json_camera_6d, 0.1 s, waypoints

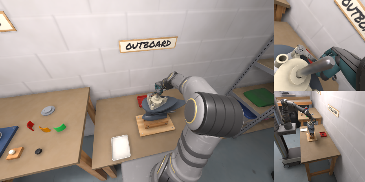R 141 11 734, -1 72 70, -31 -67 68, 1, tips 15 30 90, 15 51 93, 6 37 56. Base. Head -12 44. Camera 818, 0 -72 -70
{"arm": {"position": [0.141, 0.011, 0.734], "rotation": [-0.950, 0.214, -0.227, -0.312, -0.665, 0.678], "gripper": 0.001, "thumb": [0.015, 0.030, 0.090], "index": [0.015, 0.051, 0.093], "middle": [0.006, 0.037, 0.056]}, "base": [0.000, 0.000, 0.000], "head": [-0.208, 0.768]}

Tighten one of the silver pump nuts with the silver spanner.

{"arm": {"position": [0.147, 0.022, 0.725], "rotation": [-0.990, 0.101, -0.100, -0.142, -0.688, 0.712], "gripper": 0.000, "thumb": [0.016, 0.032, 0.089], "index": [0.016, 0.042, 0.089], "middle": [0.006, 0.037, 0.057]}, "base": [0.000, 0.001, 0.000], "head": [-0.193, 0.762]}
